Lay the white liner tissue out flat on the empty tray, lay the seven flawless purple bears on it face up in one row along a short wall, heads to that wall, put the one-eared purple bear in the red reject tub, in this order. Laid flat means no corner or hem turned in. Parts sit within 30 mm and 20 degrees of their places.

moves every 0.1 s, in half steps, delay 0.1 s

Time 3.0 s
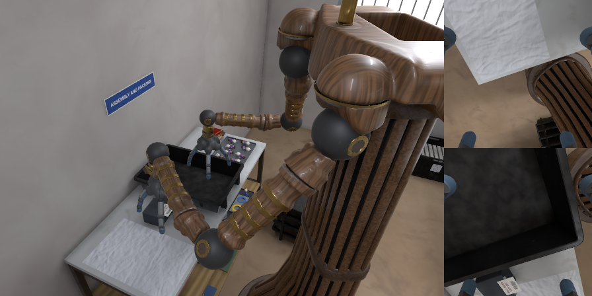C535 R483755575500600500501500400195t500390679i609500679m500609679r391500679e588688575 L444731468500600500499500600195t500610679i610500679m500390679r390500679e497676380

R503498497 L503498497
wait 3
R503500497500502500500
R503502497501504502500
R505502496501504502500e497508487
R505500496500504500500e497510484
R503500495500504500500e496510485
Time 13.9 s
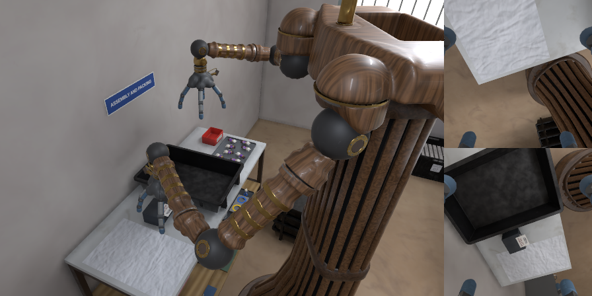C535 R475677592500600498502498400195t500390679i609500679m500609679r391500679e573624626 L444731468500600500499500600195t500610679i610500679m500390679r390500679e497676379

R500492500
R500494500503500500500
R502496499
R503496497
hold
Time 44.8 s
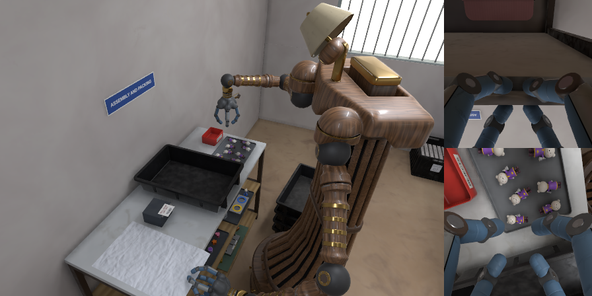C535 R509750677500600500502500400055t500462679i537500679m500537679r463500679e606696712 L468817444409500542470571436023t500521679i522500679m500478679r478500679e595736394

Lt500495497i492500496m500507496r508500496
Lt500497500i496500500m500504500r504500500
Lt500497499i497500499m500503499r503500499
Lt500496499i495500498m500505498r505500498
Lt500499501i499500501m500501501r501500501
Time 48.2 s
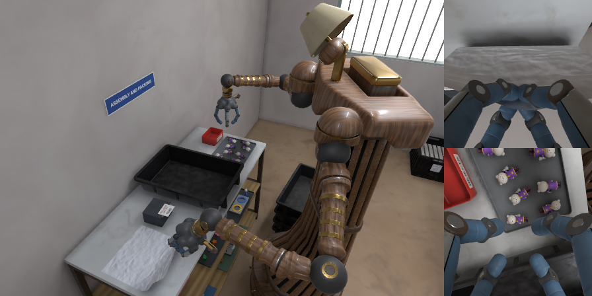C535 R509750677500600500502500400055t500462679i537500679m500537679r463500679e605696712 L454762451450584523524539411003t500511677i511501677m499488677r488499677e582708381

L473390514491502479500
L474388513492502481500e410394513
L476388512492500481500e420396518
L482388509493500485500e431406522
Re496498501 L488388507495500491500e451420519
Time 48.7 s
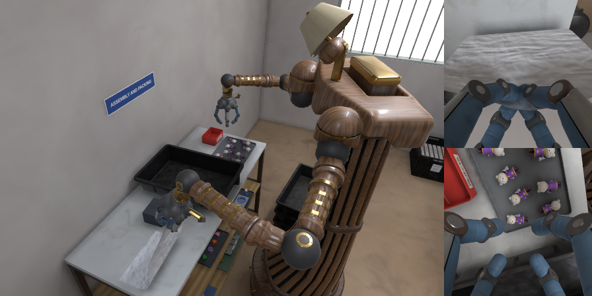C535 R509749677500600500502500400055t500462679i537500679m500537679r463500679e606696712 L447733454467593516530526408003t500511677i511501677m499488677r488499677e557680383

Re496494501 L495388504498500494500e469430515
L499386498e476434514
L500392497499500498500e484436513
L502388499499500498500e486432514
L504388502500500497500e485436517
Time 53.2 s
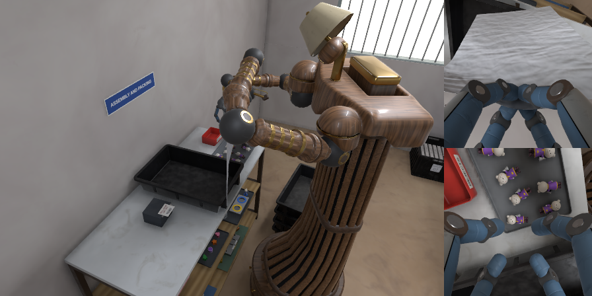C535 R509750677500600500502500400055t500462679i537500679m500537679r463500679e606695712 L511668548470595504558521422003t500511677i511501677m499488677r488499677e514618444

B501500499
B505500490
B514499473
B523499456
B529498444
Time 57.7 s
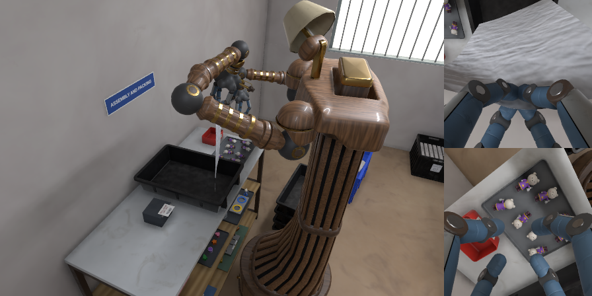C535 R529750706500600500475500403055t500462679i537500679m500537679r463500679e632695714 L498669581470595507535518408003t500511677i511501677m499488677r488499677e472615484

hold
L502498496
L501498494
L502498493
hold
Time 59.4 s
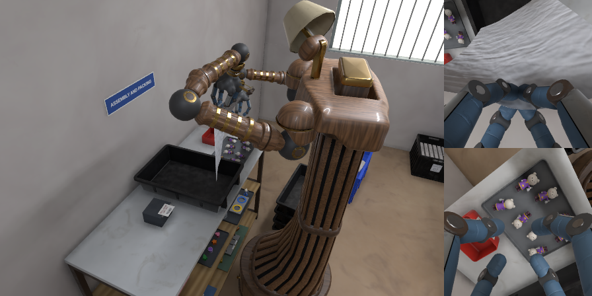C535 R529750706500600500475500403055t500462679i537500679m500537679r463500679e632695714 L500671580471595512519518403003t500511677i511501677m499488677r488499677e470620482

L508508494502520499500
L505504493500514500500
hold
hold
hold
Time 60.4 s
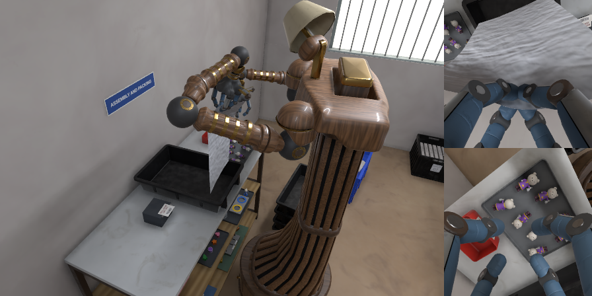C535 R529750706500600500475500403055t500462679i537500679m500537679r463500679e632695714 L500673580473595516506519402003t500511677i511501677m499488677r488499677e468625480

hold
hold
hold
L510534490e496512498
L517568483e491526495
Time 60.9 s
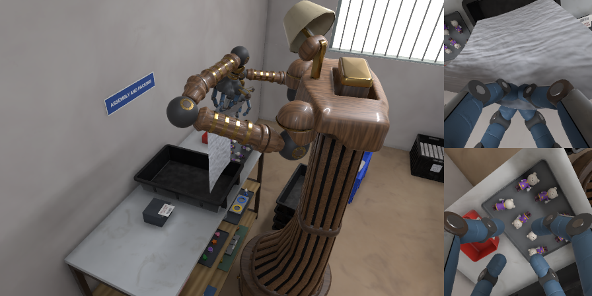C535 R529750706500600500475500403055t500462679i537500679m500537679r463500679e632695714 L501673580473595516506519402003t500511677i511501677m499488677r488499677e468625480

L516578485e487534497
L510576490e487536500
L501574494e487538503
L490570500e487540503
L464558513500498500500e488540502
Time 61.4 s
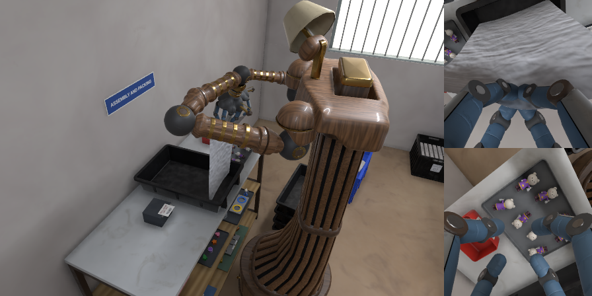C535 R529749706500600500475500403055t500462679i537500679m500537679r463500679e632695714 L502695578473595516506518402003t500511677i511501677m499488677r488499677e465633479

L440546525500494500500e488540502
L427544531500492500500e490536503
L421548533500490500500e489536506
L418554533501488502500e490538510
L418558533501488502500e490540513
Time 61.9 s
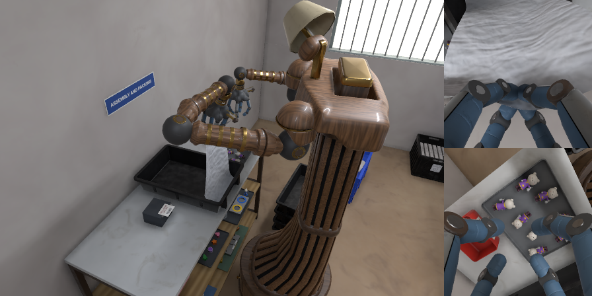C535 R529750706500600500475500403055t500462679i537500679m500537679r463500679e632695714 L484709586473595514513518402003t500511677i511501677m499488677r488499677e462643480

L423564532502488499500e491548520
L425568532500488497500e490548523
L427574531500490497500e492550525
L429576529500490497500e493552526
L430576528500490497500e495550532
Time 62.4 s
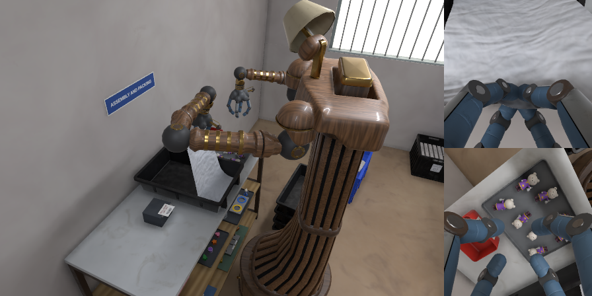C535 R529750706500600500475500403055t500462679i537500679m500537679r463500679e632695714 L463729595474596510524516404003t500511677i511501677m499488677r488499677e460655485

L432576527499490496500e496548534
L432578527499492496500e497552538
L432578527499494496500e499548537
L433580526498494494500
L433578526498494494500
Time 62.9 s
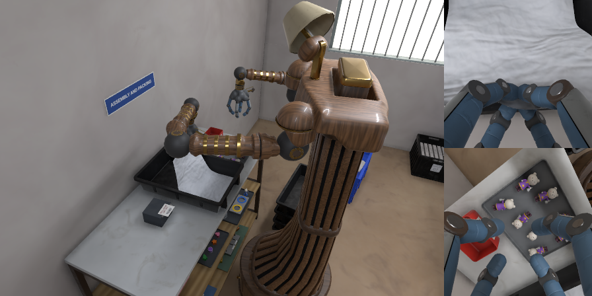C535 R529750706500600500475500403055t500462679i537500679m500537679r463500679e632696714 L445751603479598505532512406003t500511677i511501677m499488677r488499677e459669494

L436572526499494496500
L441570522499494496500e509544549
L447562520499496496500e510536551
L449558520500498497500e510532551
L449558520500498497500
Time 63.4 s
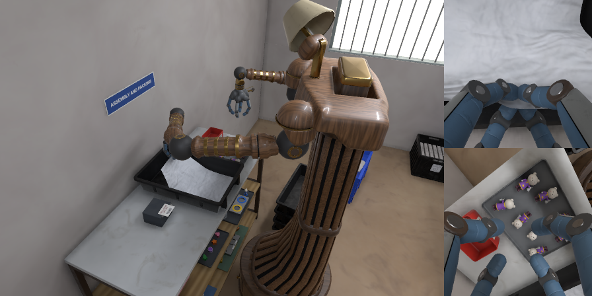C535 R529750706500600500475500403055t500462679i537500679m500537679r463500679e632695714 L428771610485599501536507407003t500511677i511501677m499488677r488499677e460681507

L451554519499498496500
L455550518
L461544516499500498500
L478522508500500500500
L494504502
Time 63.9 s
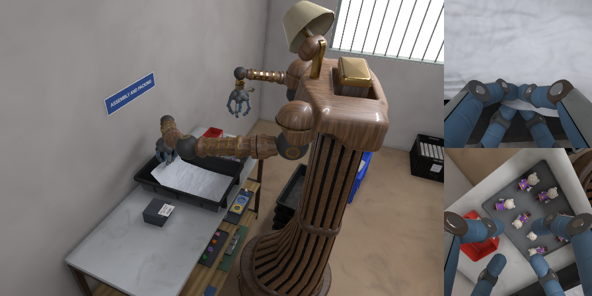C535 R529750706500600500475500403055t500462679i537500679m500537679r463500679e632695714 L416785615489599499537503407003t500511677i511501677m499488677r488499677e464690520

hold
hold
hold
hold
hold
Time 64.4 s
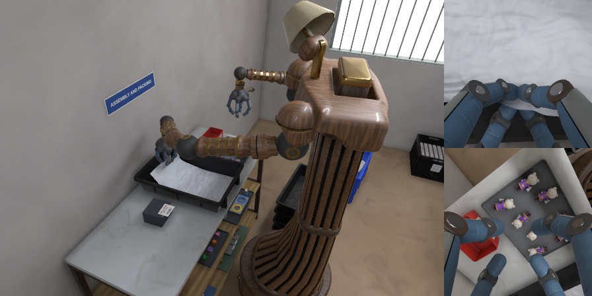C535 R529750706500600500475500403055t500462679i537500679m500537679r463500679e632695714 L416785615488599500537504407003t500511677i511501677m499488677r488499677e465691521

L501496502
hold
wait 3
Lt500496498i494499497m501507496r507501496
Lt500503499i502499499m501499498r499501498
Lt500511501i511499501m501490501r490501501
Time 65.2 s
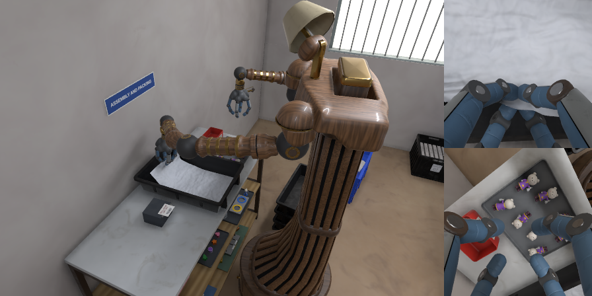C535 R529750706500600500475500403055t500462679i537500679m500537679r463500679e632695714 L416785616488599500537504407003t500511677i511501677m499488677r488499677e465691522

Lt500513502i513499502m501487502r488501502
Lt500511502i513499503m500488503r488501503
Lt500505501i507500502m500494502r494501502
Lm500498500r498500500
hold
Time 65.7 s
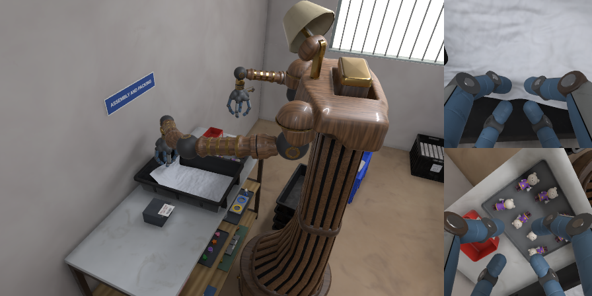C535 R529750706500600500475500403055t500462679i537500679m500537679r463500679e632695714 L416785616488599500537504407030t500525679i525500679m500475679r475500679e465691522

L503488497
L505470496
L506456498e496474501
L507452497
R503508487500498500500e495488504 L507446497
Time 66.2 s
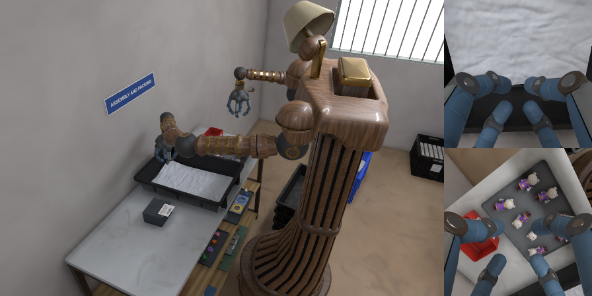C535 R529750706500600500475500403055t500462679i537500679m500537679r463500679e632695714 L416779616488599500538505407030t500525679i525500679m500475679r476500679e464688520

R504528473497494500500e499476506 L507442497
R506550457496490501500e504500499 L507434499
R508570440494488502500e504536489 L507424497
R510580430494486502500 L509428498
R512582429494486502500 L506444498
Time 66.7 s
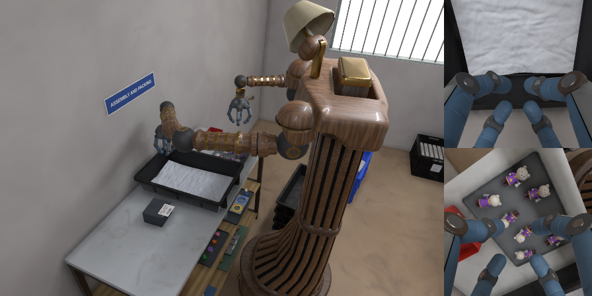C535 R530763696500600496483496401055t500462679i537500679m500537679r463500679e634696713 L418761615488599500538505407030t500525679i525500679m500475679r476500679e462678517

R509582428493486503500 L511466494505502496500t500505500i505500500m500494500r494500500
R509582428491486502500 L521480488511506494500t500511500i511500500m500489500r488500500
R509582428493486501500 L534490478518510491500t500516500i516500500m500484500r483500500
R509580431494486502500 L546492471526514487500t500518500i518500500m500482500r481500500e491524415
R508570442494488502500 L550490467531514485500t500516500i517500500m500483501r483500501e495530401
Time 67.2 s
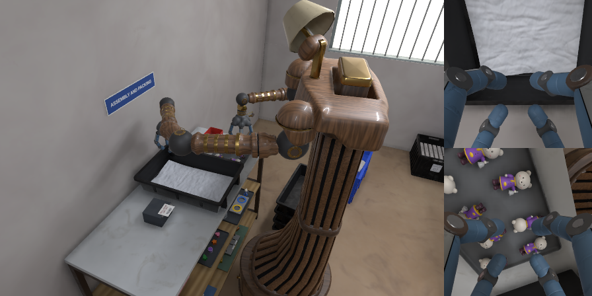C535 R532786677499599490497490401055t500462679i537500679m500537679r463500679e635711707 L424754613493599510533512406054t500538679i536500679m500464678r463500678e460677508

R507556464497492503500e493516495 L554490464533516486500e505546398
R505536483e489494506 L554490464533516486500r494500500e514558399
R502516496 L554494464533516486500m500497500e519564402
L551496464534516488500e526566405
L552498463535516490500e534574408
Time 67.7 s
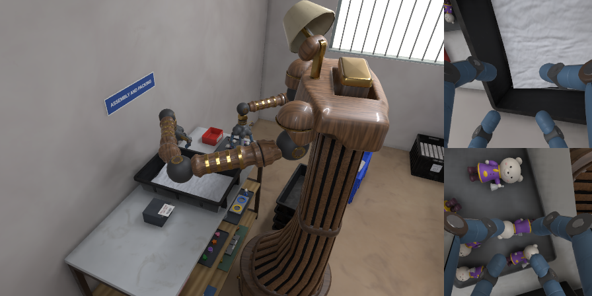C535 R533797670499599488502488401055t500462679i537500679m500537679r463500679e634715706 L438752605508592539522537410082t500551679i551500679m500450679r450500679e461688480

L550498460535514490500e542580412
L549498458535514490500e550584419
L549502458537514491500e557588428
L550504460535514492500
L550502460535512492500
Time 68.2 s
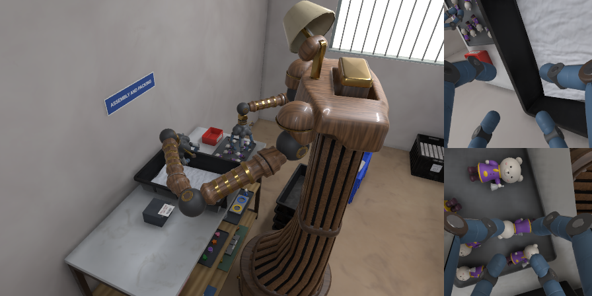C535 R533797670498599488502488401055t500462679i537500679m500537679r463500679e635715706 L452751596521573565514563424082t500551679i551500679m500449679r449500679e474709455

L550502460536512494500
L549504458537512495500
L549504458536510494500e589588467
L549504458536510494500e594582476
L549506458536508497500e598582488
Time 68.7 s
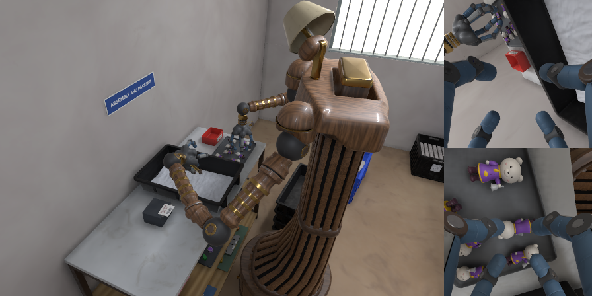C535 R533797670498599488502488401055t500462679i537500679m500537679r463500679e634715706 L466751585531546583512585448082t500551679i551500679m500449679r449500679e497734441

L530514468536508497500e589578508
L499526483537508498500e562568535
L472532500537506498500e532554556
L456530512536506497500e507542566
L458524518530504496500e492528563
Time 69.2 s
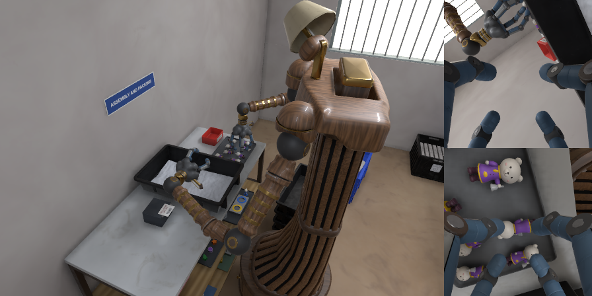C535 R533797670498599488502488401055t500462679i537500679m500537679r463500679e634715706 L467755581537514592511597480082t500551679i551500679m500449679r449500679e518754446

L470516514523502500500e491516549
L482508507514500502500e493508529
Le496502511
hold
hold
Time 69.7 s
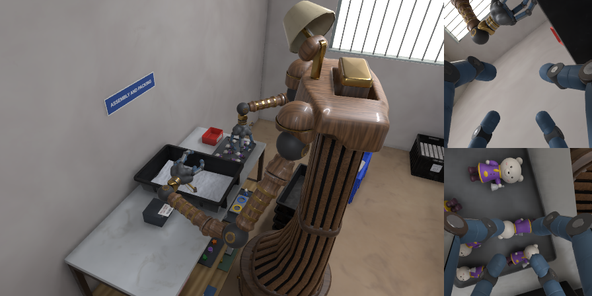C535 R533797670498599488502488401055t500462679i537500679m500537679r463500679e634715706 L460758584539500592511599495082t500551679i551500679m500449679r449500679e516759456

hold
R500498497 L502500499502500499500
hold
R499496496 L503498497500500500500
hold
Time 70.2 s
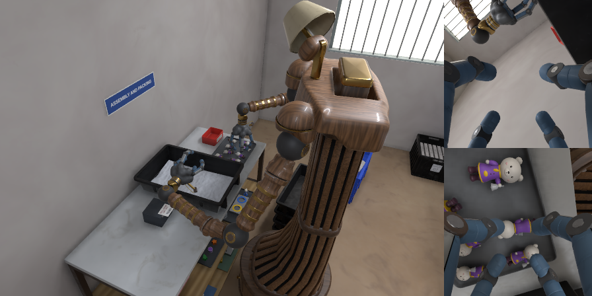C535 R533797670499599488502488401055t500462679i537500679m500537679r463500679e634715706 L460758584539500592512599495082t500551679i551500679m500449679r449500679e517759457

hold
hold
R501506494504496499500
R501516492510492500500
R500522487517490499500
R502528486519490498500
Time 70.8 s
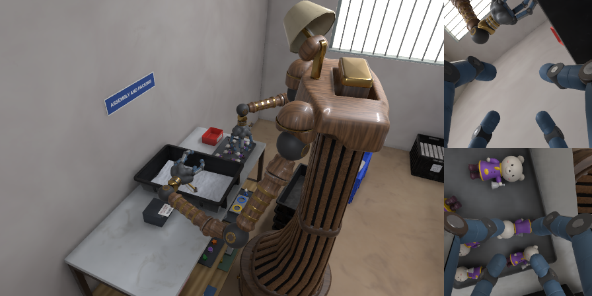C535 R533799669499600491505491401055t500462679i537500679m500537679r463500679e632716706 L460758584539500592512599495082t500551679i551500679m500449679r449500679e517759456

R501536489512492498500
R501540494
R502534496
R502524499
hold
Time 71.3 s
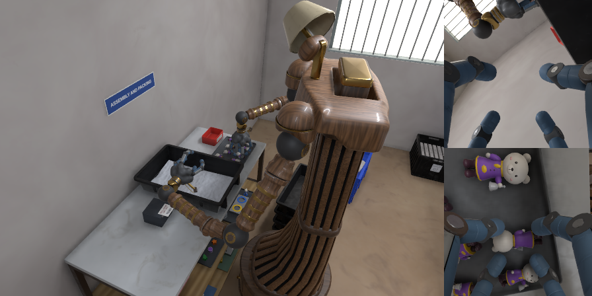C535 R533808668501600499510499401055t500462679i537500679m500537679r463500679e627719706 L460758584539500592512599495082t500551679i551500679m500449679r449500679e517759456

R502502499
hold
Rt500506500i494500500m500494500r506500500
Rt500512500i488500500m500489500r512500500
Rt500513500i487500500m500487500r513500500
Rt500501499i487500499m500487499r500500499
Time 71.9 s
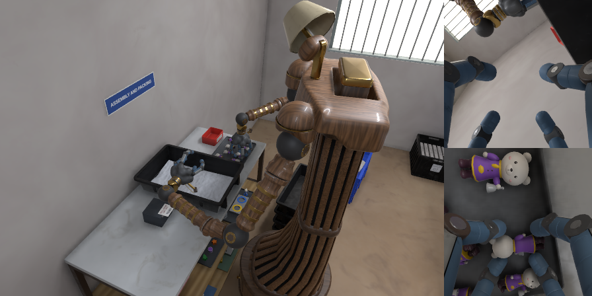C535 R533810668501600499510499401046t500467679i533500679m500533679r466500680e627719706 L460758584539500592512599495082t500551679i551500679m500449679r449500679e517759456

Rt500503498i497500498m500498498r506497497
Rt500505496i496501496m500497496r509496495
Rt500505498i499502497m501501498r509497497
Rm502500499r507497497
hold
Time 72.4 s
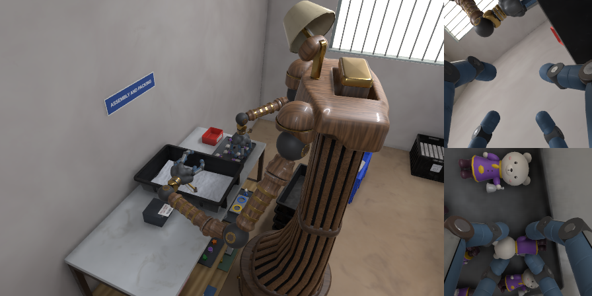C535 R533810668501600499510499401039t500470679i528499679m499528678r468502680e627719706 L460758584539500592512599495082t500551679i551500679m500449679r449500679e517759456

Ri497501498m501498499r507496497
Ri496501498m501497499r508496497
R500484497t500504498
R498458494r508495497
R491438489501512502500
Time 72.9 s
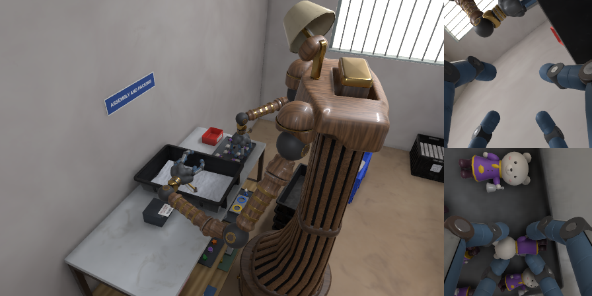C535 R533809668500600499510499401039t500470679i529500678m499528678r468502679e627719706 L460758584539500592512599495082t500551679i551500679m500449679r449500679e517759456

R482430478500534500500
R472430469500552500500
R465436464502562499500e448528496
R460442460500566500500e434510507
R459444459499568498500e421486520
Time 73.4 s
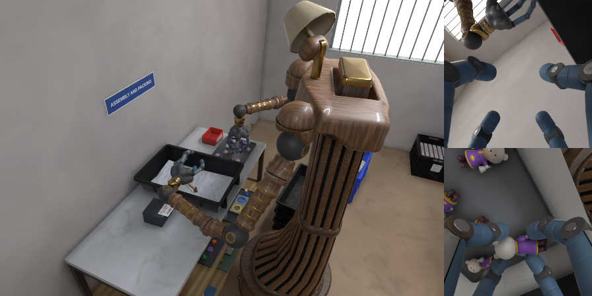C535 R527792662500600500475500403039t500470679i529499678m499528678r468502679e621721706 L460758584539500592512599495082t500551679i551500679m500449679r449500679e517759457

R459446459499568498500e419492514
R458450457500566500500e416488511 L500498497
R455454454500566500500e412476515
R454458452500568500500e408472510
R451462452500568500500e405468507
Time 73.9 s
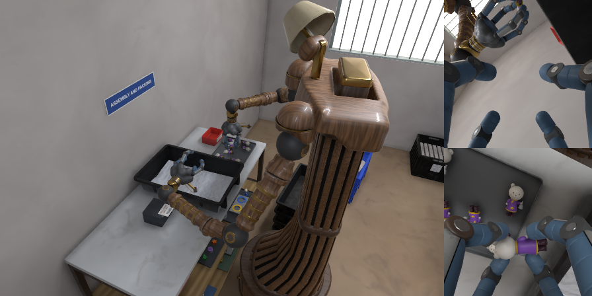C535 R515778651500600500423500437039t500470679i529499678m499528678r468502679e600717710 L460758584539500592512599495082t500551679i551500679m500449679r449500679e517759457

R450466451500566500500e404462505
R450470448498566501500e408472497
R447474447500566503500e410474490
R447476447498568501500i497502499m501498499e411476485
R447474447498568501500e414486477
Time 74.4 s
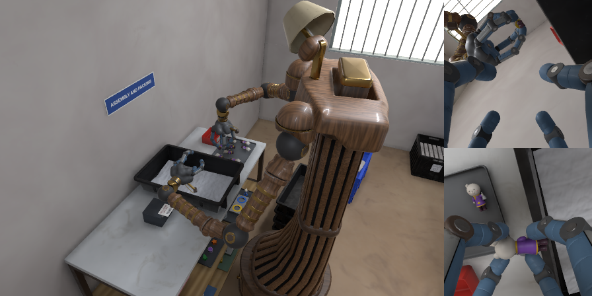C535 R500769638500600500400500495039t500470679i529499678m499528678r468502679e574709710 L460758584539500592512599495082t500551679i551500679m500449679r449500679e517759456

R449474449500566500500e414476477
R449476449500566500500e418480471
R447476447500566503500e426494465
R449476446500566503500e425478468
R449474449500566503500e427472467 L509498511
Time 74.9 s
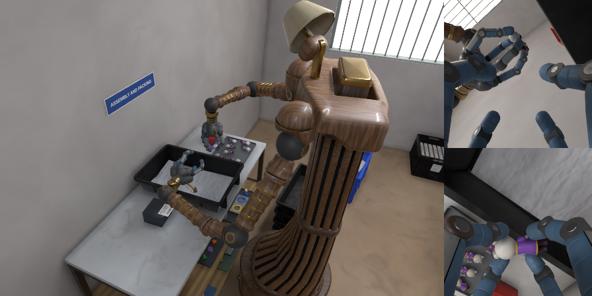C535 R485763624500600500417500556039t500470679i529500678m499528678r468502679e551704703 L460758584539500592512599495082t500551679i551500679m500449679r449500679e517759456

R450474451500566500500e433490462 L519500536
R458478457498556501500e446502461 L527500563
R469484468500542503500e460494473 L535500582
R482490481500526503500e476486486 L537498581
Re489486496 L531498565
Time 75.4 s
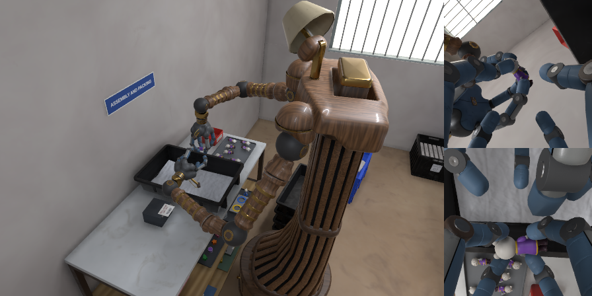C535 R472757612500600500458500591039t500470679i529500678m499528678r468502679e535700694 L465759596539500592512599495082t500551679i551500679m500449679r449500679e516760462

L523498548
L517498537
L512498524t500494500i494500500m500506500r505500500
R502498499 Lt500488500i489500500m500512500r511500500
Lt500492500i492500500m500508500r508500500
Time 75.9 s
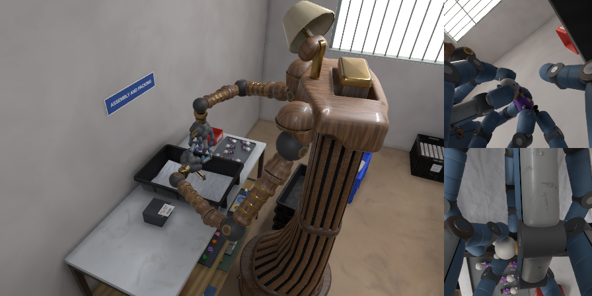C535 R472757611499600500462500593039t500470679i529500678m499528678r468502679e534698694 L471759609539500592512599495080t500550679i550500679m500450679r450500679e515761468

L503498497t500497499i495500498m500506498r505500499
Lt500500499i496500498m500503498r505500498
Lt500500499
Rt499505498m501499500r509496496 Li497500499
hold
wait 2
